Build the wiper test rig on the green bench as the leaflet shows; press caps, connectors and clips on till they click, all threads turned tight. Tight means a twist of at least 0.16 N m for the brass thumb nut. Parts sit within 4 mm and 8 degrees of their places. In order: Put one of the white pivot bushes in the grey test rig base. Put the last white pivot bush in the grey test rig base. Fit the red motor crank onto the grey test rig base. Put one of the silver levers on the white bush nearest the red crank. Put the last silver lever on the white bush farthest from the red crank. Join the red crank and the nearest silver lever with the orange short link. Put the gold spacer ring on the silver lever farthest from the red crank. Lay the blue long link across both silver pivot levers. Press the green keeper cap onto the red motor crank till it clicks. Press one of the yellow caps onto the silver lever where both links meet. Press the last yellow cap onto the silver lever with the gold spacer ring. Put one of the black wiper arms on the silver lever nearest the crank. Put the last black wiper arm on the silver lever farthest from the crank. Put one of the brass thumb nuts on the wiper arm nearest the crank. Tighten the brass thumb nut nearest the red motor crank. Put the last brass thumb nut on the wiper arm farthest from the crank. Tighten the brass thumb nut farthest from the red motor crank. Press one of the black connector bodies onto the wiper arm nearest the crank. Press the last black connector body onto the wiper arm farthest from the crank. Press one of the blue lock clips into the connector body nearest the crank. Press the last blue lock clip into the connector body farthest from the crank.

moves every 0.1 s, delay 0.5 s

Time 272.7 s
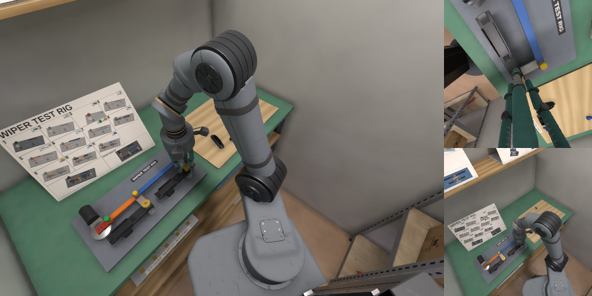C553 R466659349500600500405499533035e502544325

hold
hold
hold
hold
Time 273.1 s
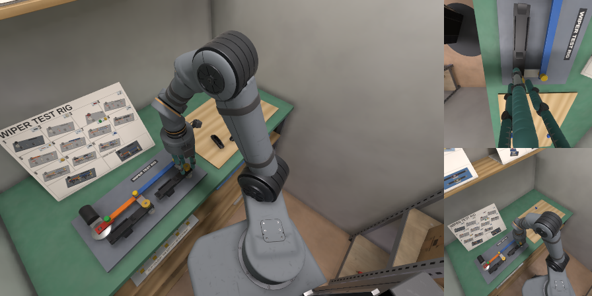C553 R467659349500600500400500492035e502544325

hold
hold
R500500500500502500500
R500500500500512500500
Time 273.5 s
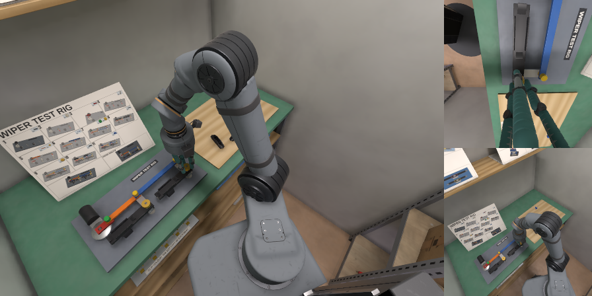C553 R466659349500600500400500492026e502544325

R500500500500525500500
R500500500500540500500
R500500500500550500500
R500500500500554500500
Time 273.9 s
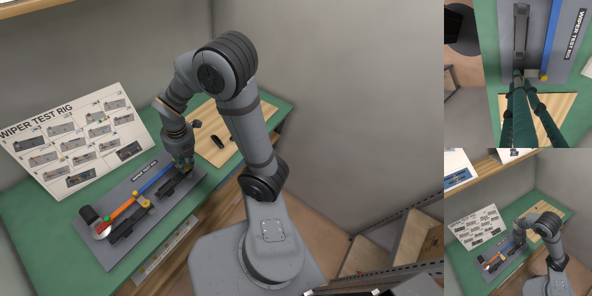C553 R466659349500600500400500494025e502544325

R500500500500555500500
R500500499500555500500
R500500499500555500500
R500500499500555500500
